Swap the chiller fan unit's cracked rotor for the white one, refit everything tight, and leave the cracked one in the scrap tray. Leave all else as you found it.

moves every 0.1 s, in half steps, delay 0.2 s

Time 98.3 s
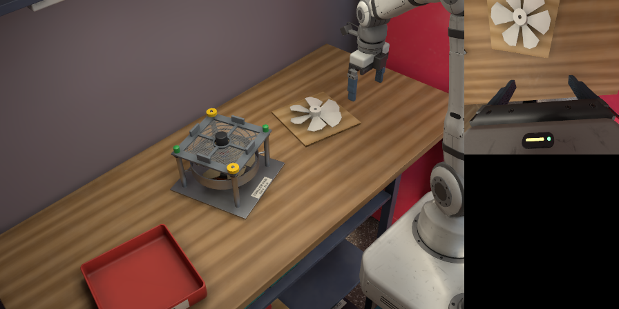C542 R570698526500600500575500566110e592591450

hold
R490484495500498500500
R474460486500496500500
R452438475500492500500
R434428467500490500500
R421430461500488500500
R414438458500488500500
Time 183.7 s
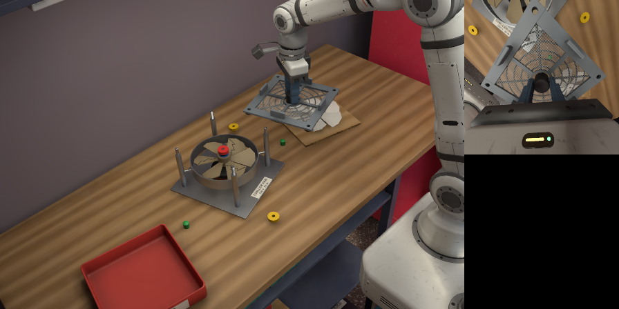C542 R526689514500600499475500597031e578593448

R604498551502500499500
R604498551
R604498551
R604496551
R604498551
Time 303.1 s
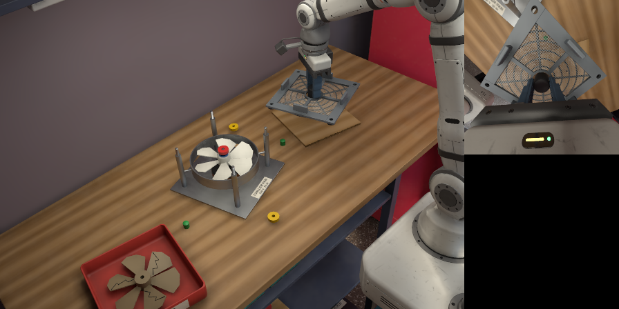C542 R525691513501600501475500597031e579593448

R401498452499500503500
R401500452
R399498452
R399500452
R401498452
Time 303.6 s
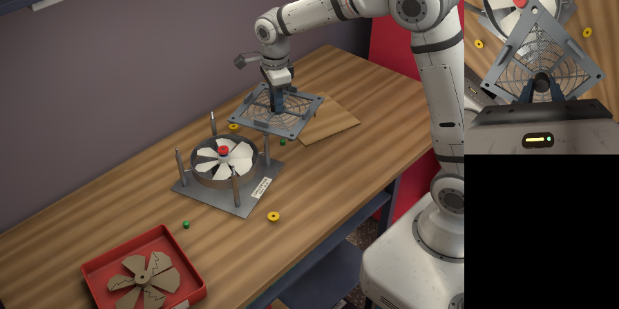C542 R499691500501600500475500597031e568596448

R403498451
R408498453
R416500459
R432500468
R450498476
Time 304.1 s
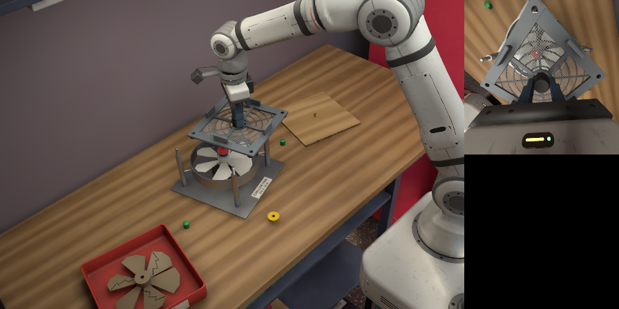C542 R475691488501600500475500597031e554602447

R472498487
R486498492
hold
hold
hold
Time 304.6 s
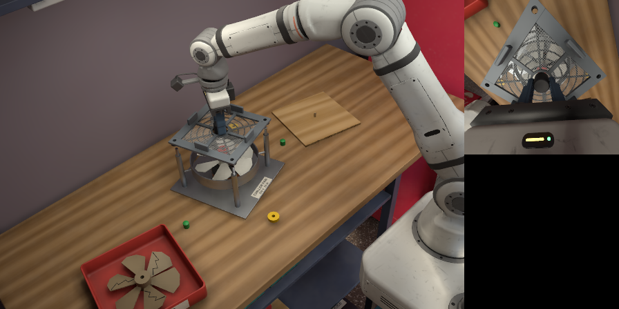C542 R470691486500600500475500597031e549604447

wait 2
R501506502
R501514502
R501512502
hold
R502498499
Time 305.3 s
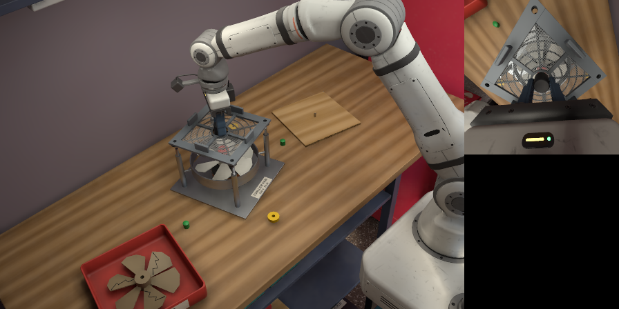C542 R470693486500600500475500597031e549605447

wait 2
R500502500
R500508500
R500510500
R500510500
R502510499
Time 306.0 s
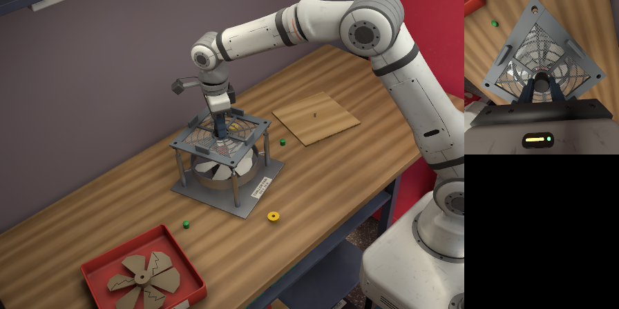C542 R470695486500600500475500597031e548605448

R502510499
R500510500
R500510500
R499510498
R501508497
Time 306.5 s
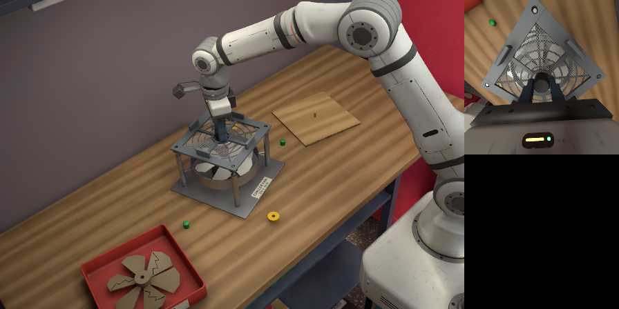C542 R470698486500600500475500597031e548606448

R502508499
R500508500
R500510500
R500510500
hold
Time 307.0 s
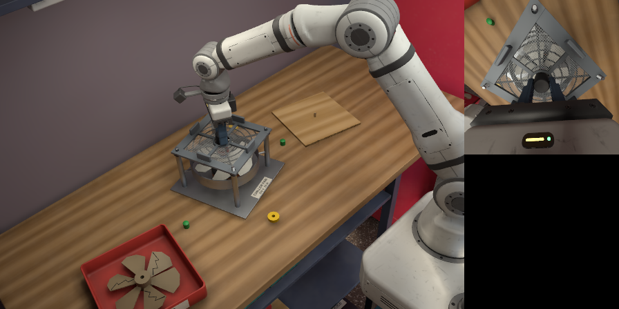C542 R470701486500600500475500597031e547606448

hold
R500498500
hold
hold
hold
R500500500500500500517
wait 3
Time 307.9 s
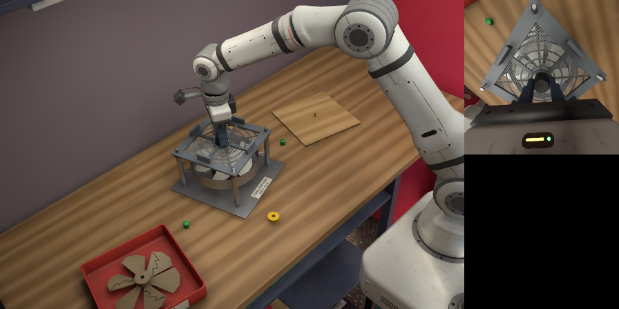C542 R470701486500600500475500597034e547606448

hold
hold
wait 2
R500472500500500500494
R501448497500502500500
R510444488500504500500
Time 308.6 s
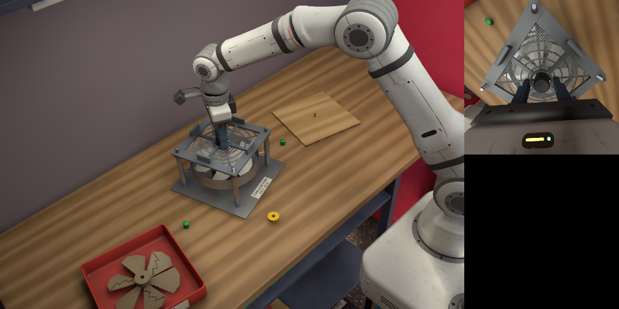C542 R470700486500600500475500597048e547606448

R520460473500508500500
R537478450500512500500
R554492427500516500500
R565498412500518500500
R568500408500520500500
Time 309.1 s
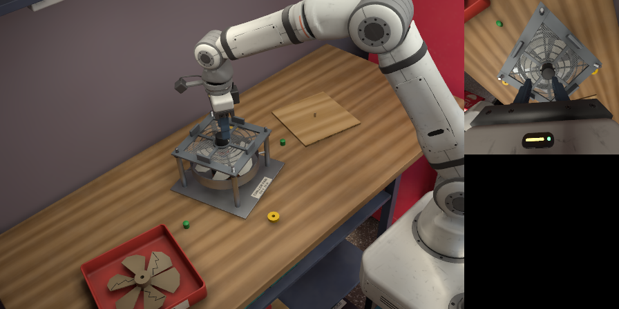C542 R476691479500600500482500598042e557599441

R569502406499520498500
R569506406497520499500
R564528414497520499500
R556554426500520500500
R538582447500518500500
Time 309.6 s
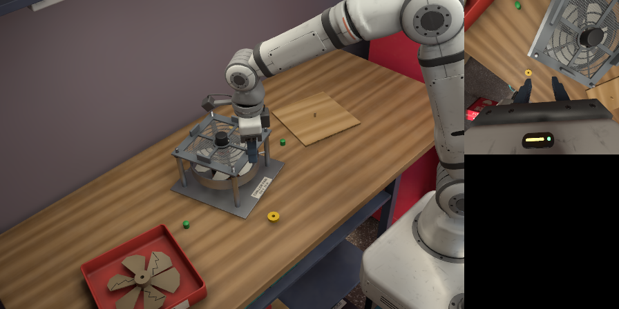C542 R494692455500600500499500600042e573591430

R521600471499518498500
R508608488497518499500
R501600497498518501500
R500580500500514500500
R501558502500510500500
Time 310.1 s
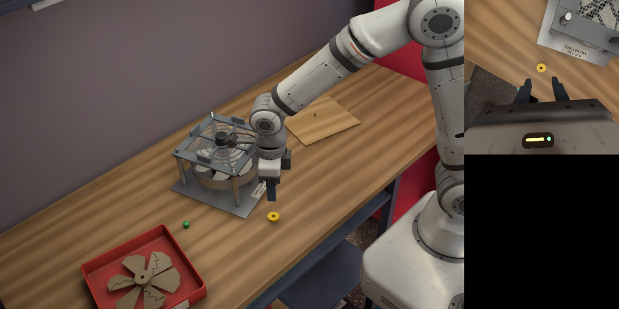C542 R501718445500600500518500598042e565593430

R500534500
R500516500501502502500
hold
R500502500
hold
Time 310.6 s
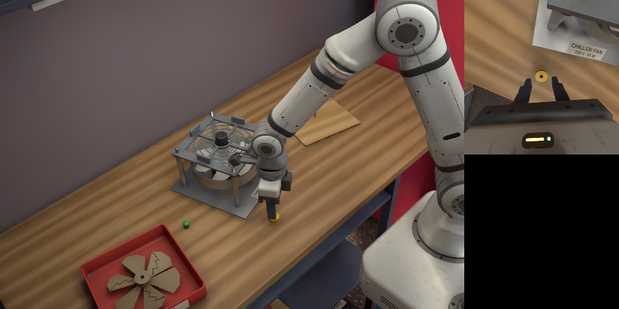C542 R501727445500600500523500597042e558596432

hold
hold
R500514500
R500528500
R498534501
R499530503
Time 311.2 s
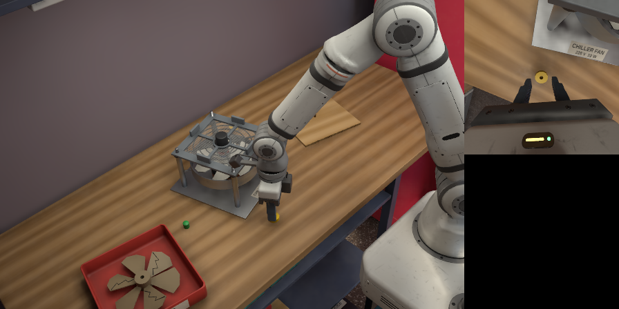C542 R501731445500600500522500597042e556597432

R501520502
R500512500
R499504498500502500500
hold
hold
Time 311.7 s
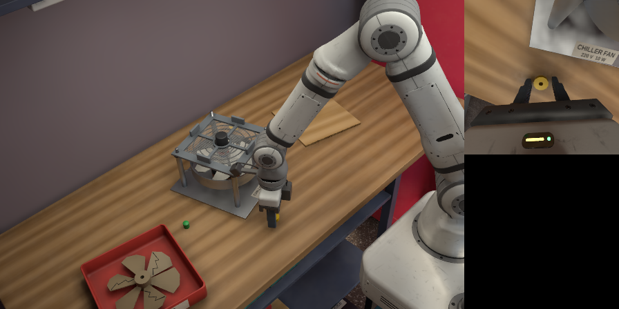C542 R501734445500600500523500597042e552599433

R500500500500500500477
hold
hold
hold
hold
hold
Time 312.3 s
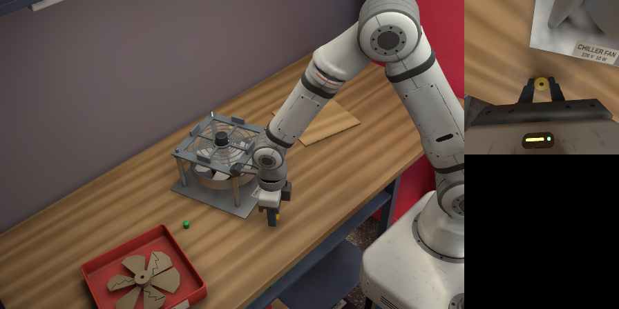C542 R501735445500600500523500597029e552599433

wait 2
R500474500500490500500
R500448500500474500500
R500428500500444500500
R502424499500414500500
R500420500500398500500
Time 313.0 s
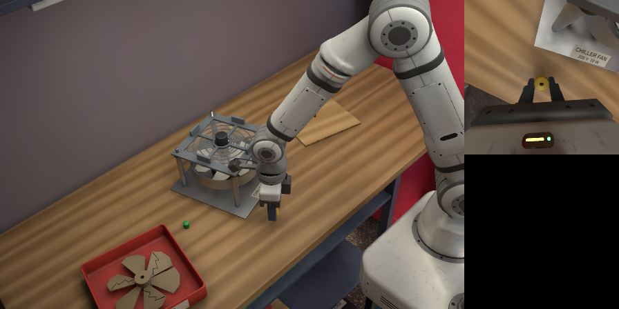C542 R501726445500600500503500600029e559596432

R500420500500396500500
R500420500499396498500
R498422501499394498500
R495422504500394500500
R488424507500394500500
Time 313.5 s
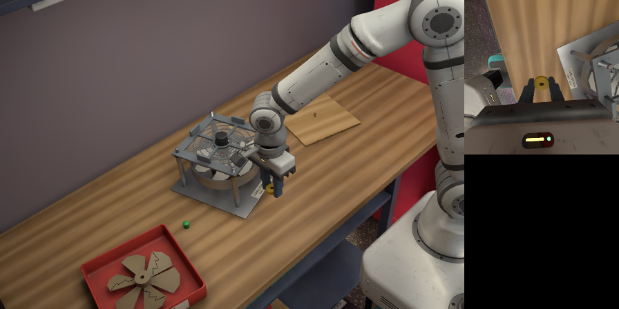C542 R501705445501600500422501562029e573591428

R473430514500394500500
R457440522500394500500
R445458529500394500500
R437474532500396500500
R437488530500404500500
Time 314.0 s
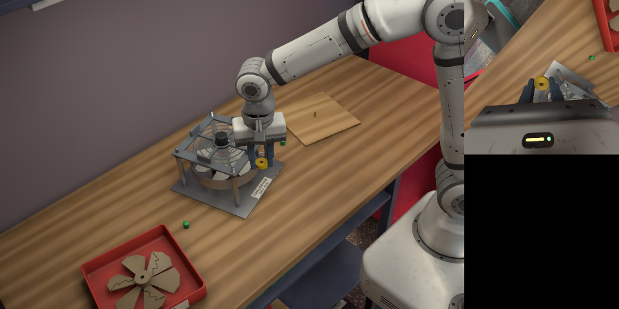C542 R492688450501600500404501472029e573590429

R443496530501414502500
R455500523501430502500
R468500516500448500500
R480500510500470500500
R491500505500486500500
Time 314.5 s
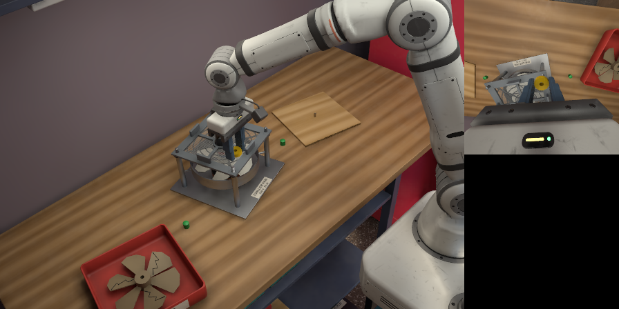C542 R479687456501600500445501417029e562595433

hold
R500500500500498500500
hold
hold
hold
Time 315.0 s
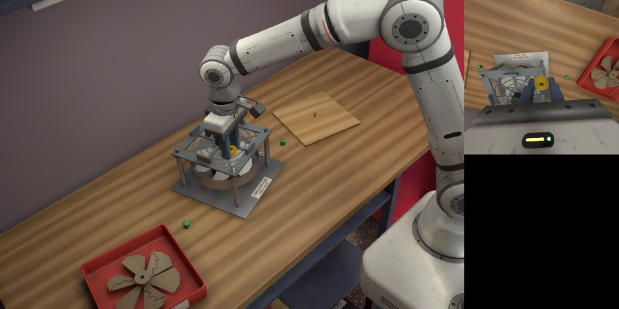C542 R478687457501600500451501413029e561595433

R500522500
R498544501
R499550503
R499536503499500503500
R501520502
R500506500
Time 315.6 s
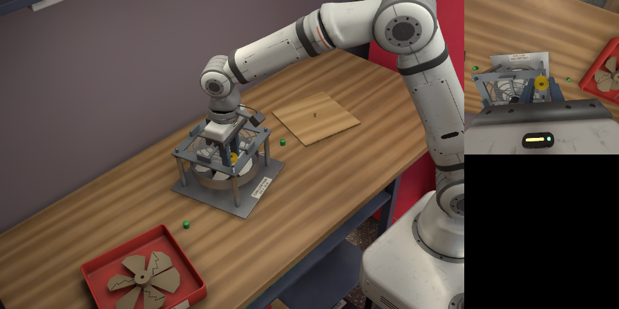C542 R477695457501600500451501413029e558597434

hold
hold
R500500500
R500504500
R500510500
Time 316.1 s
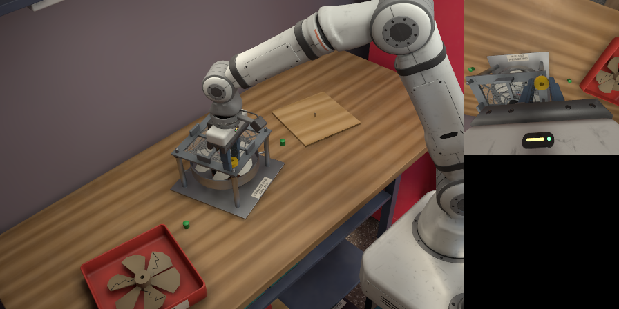C542 R477696457500600500451500413029e558597434

R500512500
R500512500
R500516500
R498500501
R498500501
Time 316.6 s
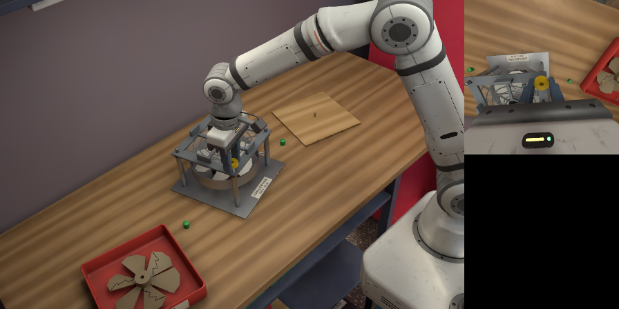C542 R478698457500600500451500413029e557597434

hold
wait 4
R500498500
hold
R502502499
R502506499
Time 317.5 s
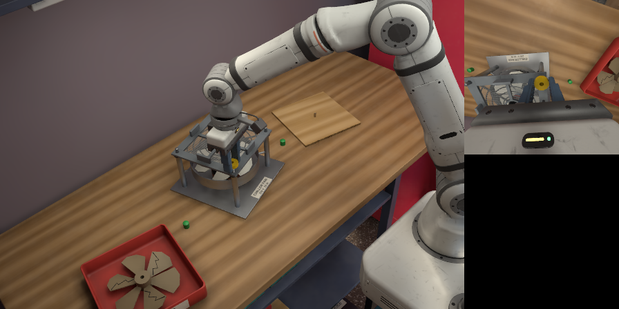C542 R477698457500600500451500413029e557597434

R500510500
R500510500
R500510500
R500510500
hold
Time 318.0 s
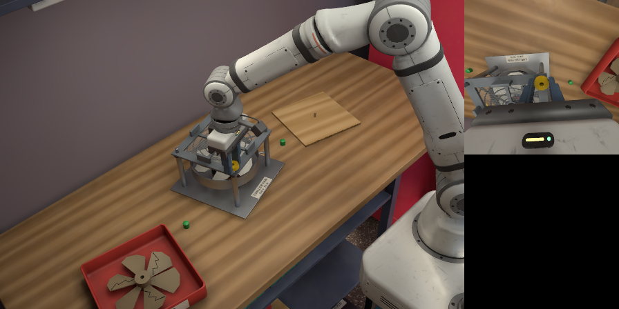C542 R478700457500600500451500413029e556597435

R500502500
hold
hold
R500502500500546500500
R500502500500592500500
R500502500500614500500
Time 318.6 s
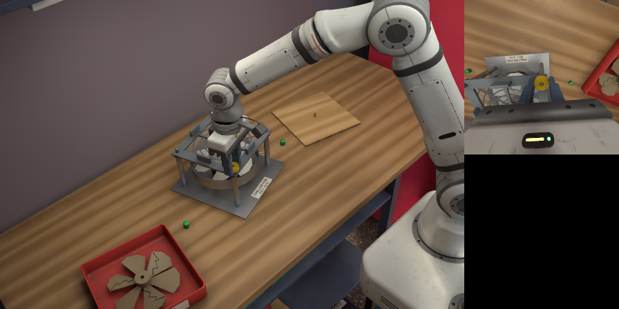C542 R478701457500600500434500425029e556598435

R500502500499616498500
R500502500499618498500
R500502500500618500500
R500502500500616500500
R500502500499616498500
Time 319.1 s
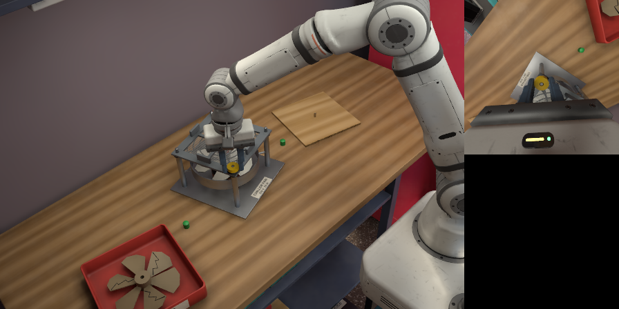C542 R478701457500600500400500509029e556598435

R500502500499616498500
R500502500500616500500
R498502501499616498500
R498502501499616498500
R498502501500616500500
